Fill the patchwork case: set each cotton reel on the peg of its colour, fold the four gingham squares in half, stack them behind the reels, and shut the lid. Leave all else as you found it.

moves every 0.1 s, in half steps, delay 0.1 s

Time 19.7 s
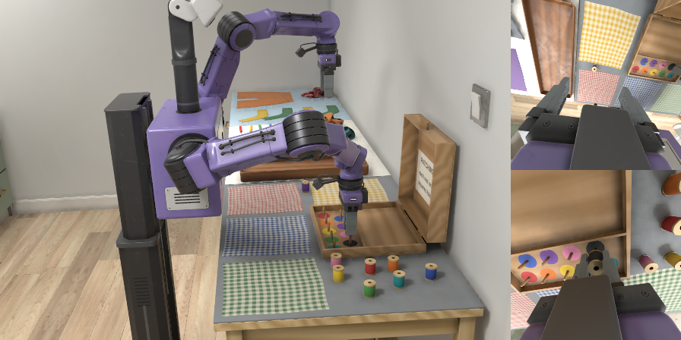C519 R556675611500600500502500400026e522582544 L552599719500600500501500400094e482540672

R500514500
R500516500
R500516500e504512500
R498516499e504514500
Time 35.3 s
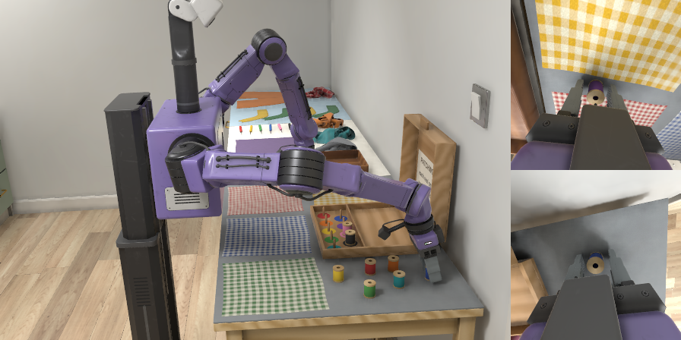C519 R600683564526596500502500400041e518596527 L533684717500600500501500400041e506554690

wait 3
R500500500500500500495 L500500500500500500495
hold
hold
R500492500 L500496500
R500480500 L500488500e496496485
R500460500 L499478502e490490479
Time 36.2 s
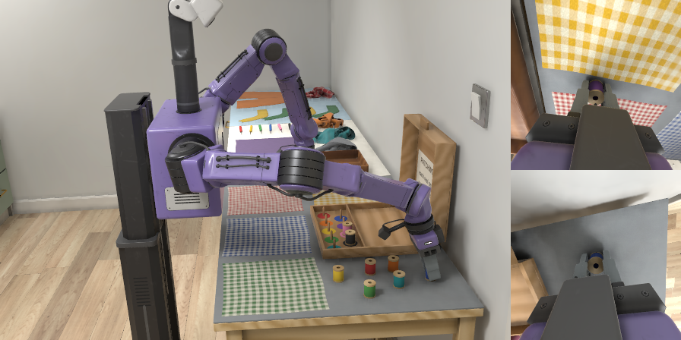C519 R600683564526597500502500400027e518596527 L533684717500600500501500400027e506554690

R500442500 L499468502500498500500e485484477
R497420501 L500458500e477478475
R495406506501500503500 L500450500e471474472
R476414526 L499452497e473474473
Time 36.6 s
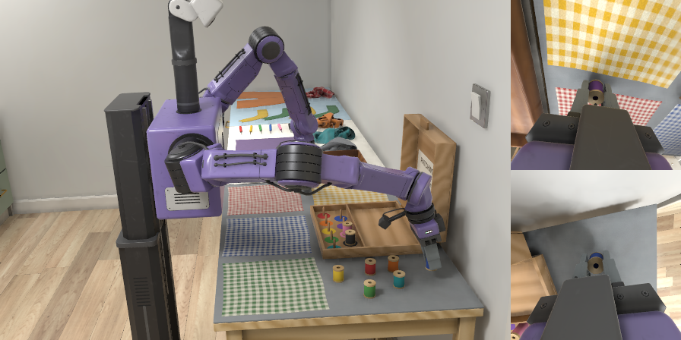C519 R600672564526596500501500400027e516591526 L533678718500600500502500400027e503551686

R454432551 L501456498e476478477
R434458574 L501466498e481484484
R423476587 L500474500e484488487
R415488594500500500500 L500480500e488490489
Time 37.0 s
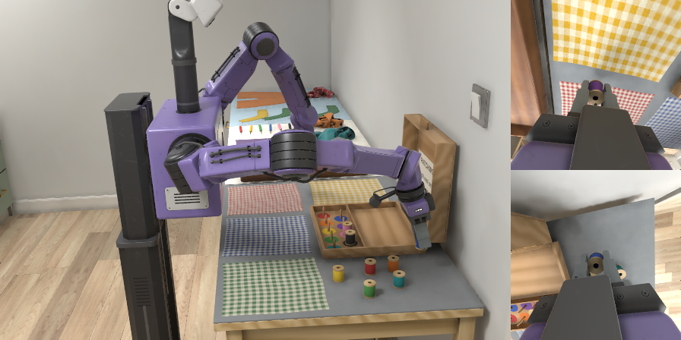C519 R592663573526597500501500400027e514584525 L533672717500600500502500400027e499548683

R414494595 L501484498e489492490
R412496595 L502484496e491494491
R414496595 L502486496e491494491
R417496599 L502486496e491494491
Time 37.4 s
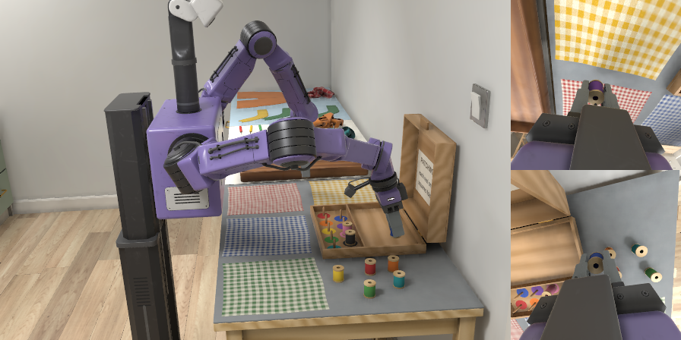C519 R580662586526597500501500400027e513580527 L533670717500600500502500400027e498547682

R422496602 L502488496e493496492
R434498608 L503488495e493496492
R449500615 L503488495e495496493
R459500621e529488589 L504490496e495496493
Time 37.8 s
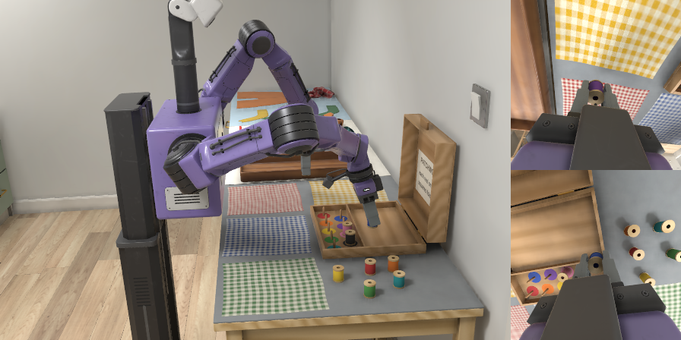C519 R568662603526597500501500400026e516575537 L533667716500600500502500400027e496546680

R467502624e530494596 L504490496e495496493
R470502626e526498600 L504492496e495498493
R470502626e522502603 L505490494e495498493
R470502626e517504605 L504492493e495498493
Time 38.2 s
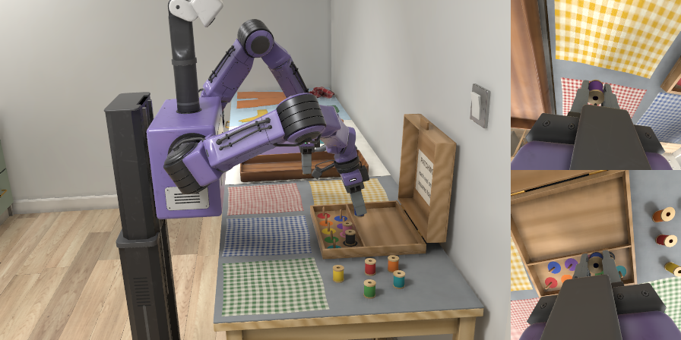C519 R563662623525597500501500400026e520574552 L534666715500600500502500400027e496546679

R470502626e512508605 L504492493e496498494
R474502619e507510602 L504494493e496498494
R476502611e502512593 L505494494e496498494
R478506597e499516582 L505494494e496500494
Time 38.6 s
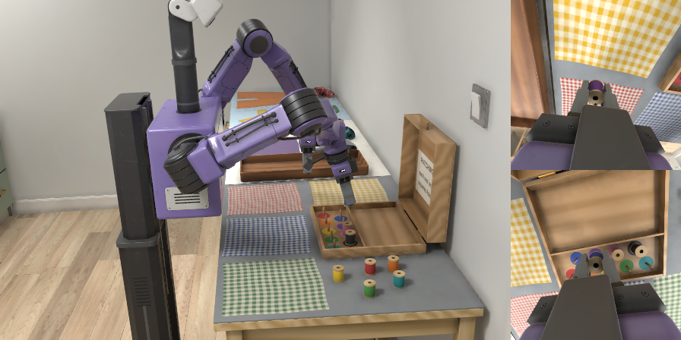C519 R559662641525597500501499400026e522575568 L535665714500600500502500400027e495546678

R479510581e498518571 L504494491e497498492
R487522556 L506494487e496498489
R492530534 L508494484e497498487
R496532516 L507494486e496500489
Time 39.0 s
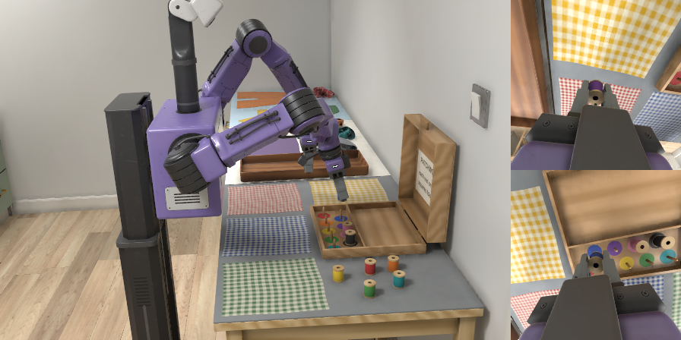C519 R556664651525597500501500400026e521577576 L536664713500600500502500400027e495546677

R499526506 L506496487e497500492
R499516502 Le498500495
L502498496
hold
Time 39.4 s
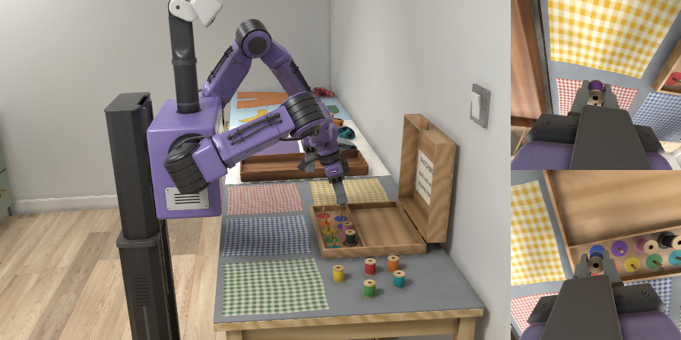C519 R556668653526597500501500400026e522580579 L537664711500600500502500400027e494546675

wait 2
R500502500
R500504500
R501508498
R501512498
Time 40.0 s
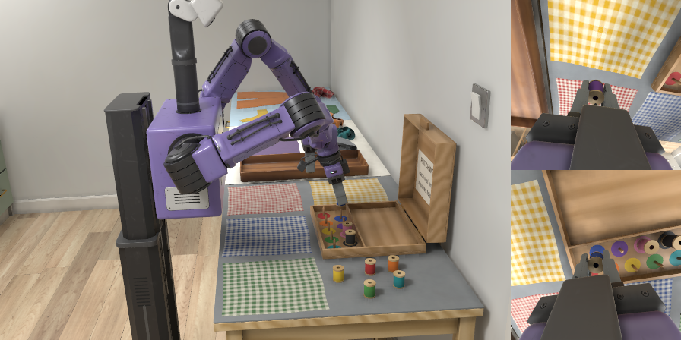C519 R556669653526597500501500400026e522580579 L537664711500600500502500400027e494546675

R501514498
R500516500
R500516500
R500516500
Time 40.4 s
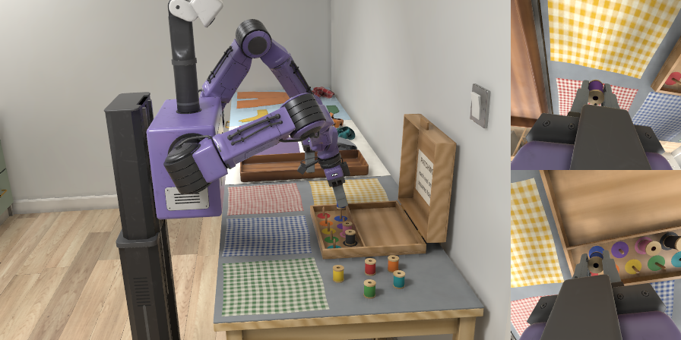C519 R556671652526597500501500400026e522581579 L537664711500600500502500400027e494546675

R498516499
R498516499
R498516499
R500516500
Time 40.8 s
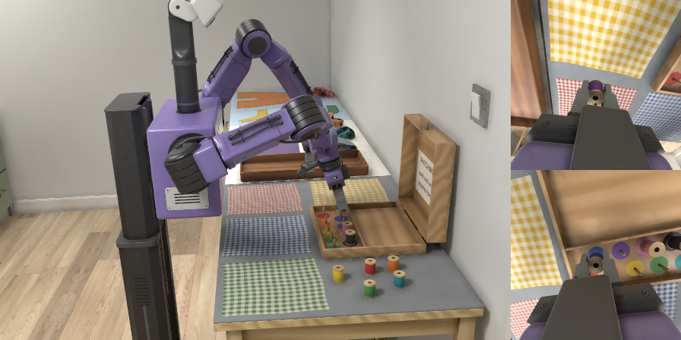C519 R556674652526597500501500400026e522582580 L537664711500600500502500400027e494546675

R500516500
R500516500
R500516500
R500516500
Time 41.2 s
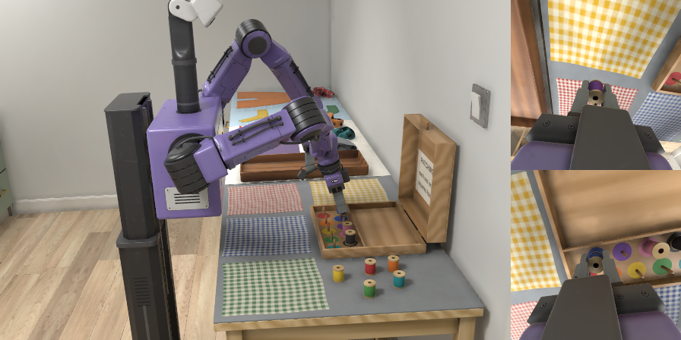C519 R556676652526597500501500400026e523583581 L537664711500600500502500400027e494546675

R500516500
R500516500
R500516500e504512497
R500514500
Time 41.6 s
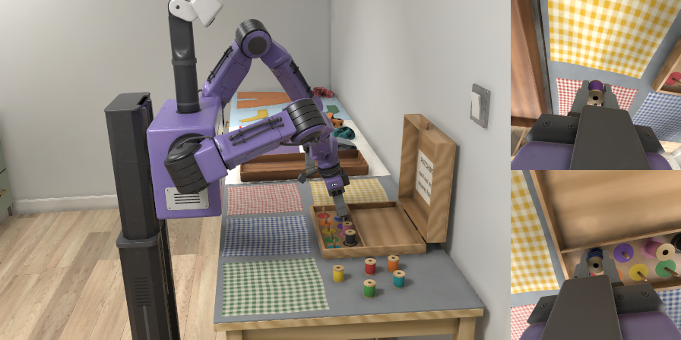C519 R556679652526597500501500400026e523585581 L537664711500600500502500400027e494546675

R500512500
R500508500
R500506500
hold
